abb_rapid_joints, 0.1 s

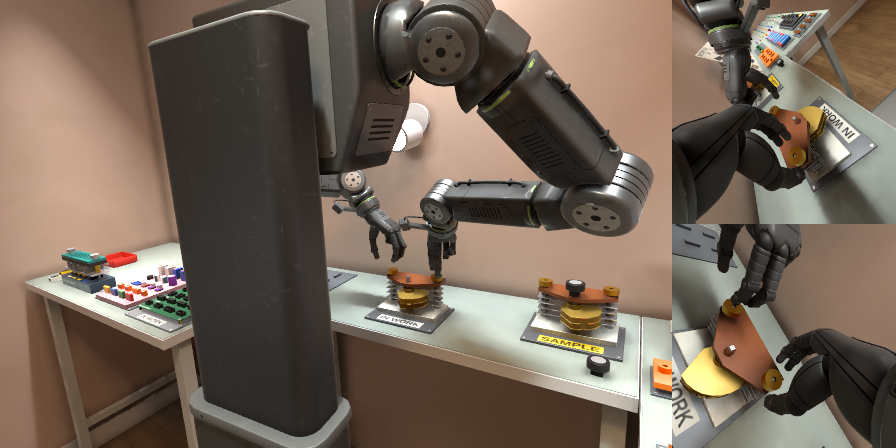R joints 29 40 -72 117 9 -66 57, 406 -73 114, 0 -1 -100, 93 35 0, 40, tips 11 13 104, 22 65 105, 5 65 106, -8 34 56, -18 34 49. L joints 46 39 -75 100 81 -54 -48, 413 57 133, 1 1 -100, 10 99 1, 38, tips 14 -15 104, 20 -65 105, 5 -65 105, -8 -34 52, -18 -33 47. Torso joints 881. Base. Camera -468 -364 425, 83 53 -20, 52 -85 -8
T_ROB_R: MoveAbsJ [29.2,39.6,-72.0,116.9,8.8,-65.8,56.7], vmax, fine, tool0;
T_ROB_R: g_MoveTo 39.8;
T_ROB_R: Set_thumb [11.1,12.9,104.4];
T_ROB_R: Set_index [21.7,65.5,105.2];
T_ROB_R: Set_middle [4.8,65.1,105.5];
T_ROB_R: Set_ring [-8.4,33.9,55.6];
T_ROB_R: Set_little [-18.0,33.7,49.0];
T_ROB_L: MoveAbsJ [46.3,39.2,-75.1,99.5,80.8,-53.8,-47.8], vmax, fine, tool0;
T_ROB_L: g_MoveTo 37.7;
T_ROB_L: Set_thumb [14.2,-14.7,104.3];
T_ROB_L: Set_index [19.9,-64.6,105.1];
T_ROB_L: Set_middle [5.2,-65.5,104.8];
T_ROB_L: Set_ring [-8.4,-34.0,52.0];
T_ROB_L: Set_little [-18.2,-33.0,46.9];
Set_torso [881.2];
Set_base [0.0,0.0,0.0];

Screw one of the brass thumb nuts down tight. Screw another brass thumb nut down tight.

T_ROB_R: MoveAbsJ [28.6,39.1,-72.3,115.5,8.0,-64.8,56.8], vmax, fine, tool0;
T_ROB_R: g_MoveTo 39.2;
T_ROB_R: Set_thumb [12.1,13.9,104.4];
T_ROB_R: Set_index [21.2,65.4,105.3];
T_ROB_R: Set_middle [4.6,65.4,104.9];
T_ROB_R: Set_ring [-8.4,34.0,55.8];
T_ROB_R: Set_little [-18.0,32.7,50.0];
T_ROB_L: MoveAbsJ [42.4,48.5,-72.0,110.4,68.4,-47.7,-23.8], vmax, fine, tool0;
T_ROB_L: g_MoveTo 51.2;
T_ROB_L: Set_thumb [13.2,-4.7,104.3];
T_ROB_L: Set_index [19.9,-73.6,105.1];
T_ROB_L: Set_middle [5.2,-73.5,104.8];
T_ROB_L: Set_ring [-8.5,-34.0,53.3];
T_ROB_L: Set_little [-17.4,-32.9,47.3];
Set_base [-0.2,0.0,0.0];
